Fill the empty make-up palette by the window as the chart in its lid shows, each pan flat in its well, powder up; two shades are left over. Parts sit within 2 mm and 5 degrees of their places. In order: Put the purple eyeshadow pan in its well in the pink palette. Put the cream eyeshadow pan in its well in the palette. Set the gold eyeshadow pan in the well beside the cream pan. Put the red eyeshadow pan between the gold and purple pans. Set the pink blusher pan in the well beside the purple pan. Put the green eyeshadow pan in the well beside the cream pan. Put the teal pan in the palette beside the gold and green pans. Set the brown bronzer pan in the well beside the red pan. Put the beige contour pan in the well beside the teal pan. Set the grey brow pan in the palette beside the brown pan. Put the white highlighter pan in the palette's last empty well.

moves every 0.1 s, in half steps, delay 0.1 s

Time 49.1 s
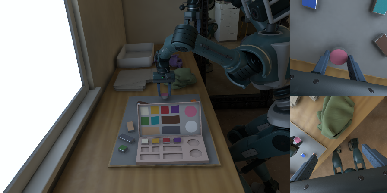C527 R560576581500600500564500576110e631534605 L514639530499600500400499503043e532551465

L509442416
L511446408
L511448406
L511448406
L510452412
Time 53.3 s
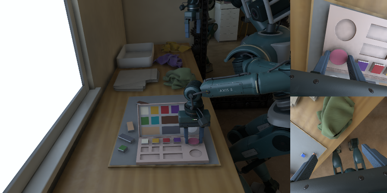C527 R560576581500600500564500576110e631534605 L534644432500600500400500503043e602572406

hold
hold
hold
L500492500
L500478500
L482466500500504500500
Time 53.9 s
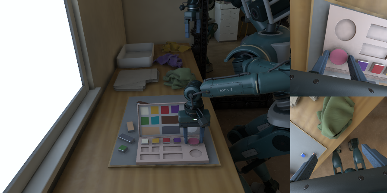C527 R560576581500600500564500576110e631534605 L534643432500600500400500503047e602572406

L449462499500510500500
L418470500500514500497
L398486499500520500500
L387498499500522500500e392526506
L385502499500524500500e393534512
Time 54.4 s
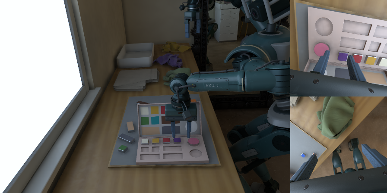C527 R560576581500600500564500576110e631534605 L520636432500600500401500513044e589572406

L384500498500524502500
L384500498498524502500
L384500498498522502500
L384502498498522502500
L388502497500524502500
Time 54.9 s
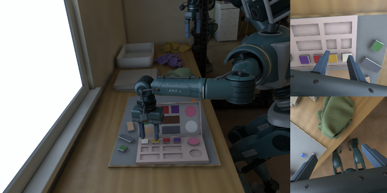C527 R560576581500600500564500576110e631534605 L490636432501600500406501533044e562581413

L396504497500524502500
L418508498498520502500
L445512500498516502500
L470510497498510502500
L488504497
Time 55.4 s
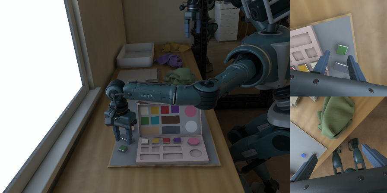C527 R560576581500600500564500576110e631534605 L467638432501600501414500550044e541591427

hold
hold
hold
L500514500
L500528500
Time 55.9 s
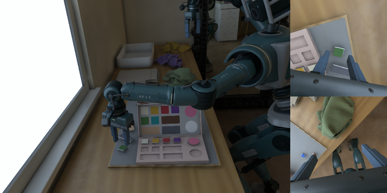C527 R560576581500600500564500576110e631534605 L466638432500600500414500552044e540592428

L500532500
L502526500
L502518500
L500510498
hold
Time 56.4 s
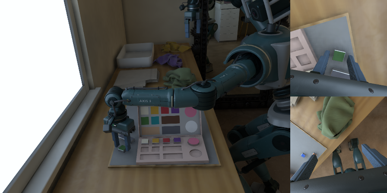C527 R560576581500600500564500576110e631534605 L466645432500600500414500552044e540592428

L500502500
hold
L500500500500500500480
hold
hold
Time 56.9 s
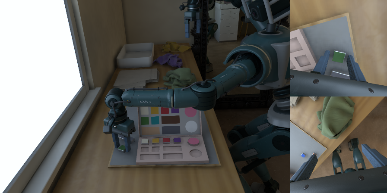C527 R560576581500600500564500576110e631534605 L466645432500600500414500552039e540592428

hold
hold
hold
L500492500
L500478500
L506466499500496500500
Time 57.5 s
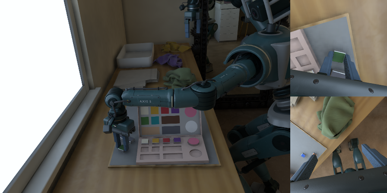C527 R560576581500600500564500576110e631534605 L466644432500600500414500552027e540592428

L519460496500488500500
L533464491500478500500
L544476487500470500500
L552488487500468500500
L554496488500466500500
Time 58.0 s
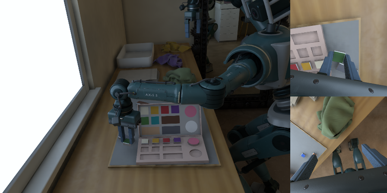C527 R560576581500600500564500576110e631534605 L473636430500600499407500536027e546588423

L554502488502466500500
L554510488502466500500
L546516488502470498500e542486477
L532520493500476498500
L517518498500484500500
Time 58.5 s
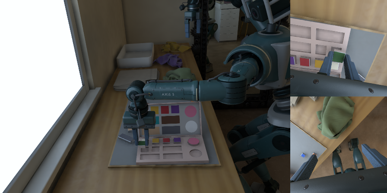C527 R560576581500600500564500576110e631534605 L486638427500600500400500508027e559581414

L506510499
hold
hold
L500500500
L500500502
L499502506
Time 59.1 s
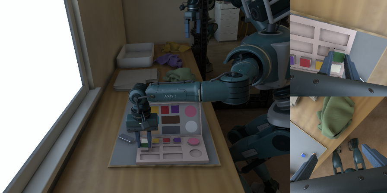C527 R560576581500600500564500576110e631534605 L487640426500600500400500504027e561581413

L496504507
L499508504
L500512500
L500512500
L500512500
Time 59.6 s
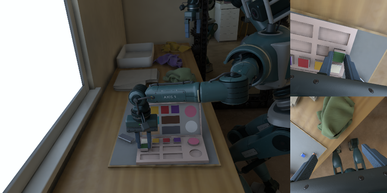C527 R560576581500600500564500576110e631534605 L487642427500600500400500504027e560581413

L500510500
L500508500
L500504500
hold
hold
L500502500500500498510
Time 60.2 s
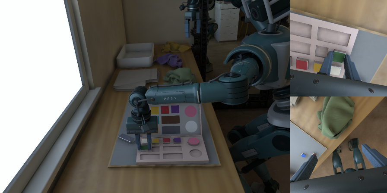C527 R560576581500600500564500576110e631534605 L487643427500600500400500504027e560581413

L500502500500500498504
L500494500
L500480500
L500460508
L501440521500498502500
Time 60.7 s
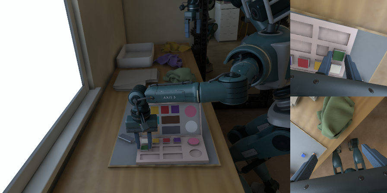C527 R560576581500600500564500576110e631534605 L487641428501600500400501504031e560581414

L503424540500498500513
L504418556500498500500
L505420569
L505422575500498500500
L509428580
